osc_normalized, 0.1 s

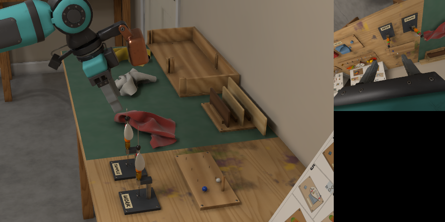R 462 170 289, 39 8 -92, -20 98 0, 66. Camera 643 -936 826, -5 89 -45, 100 6 1

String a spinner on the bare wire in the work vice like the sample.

done
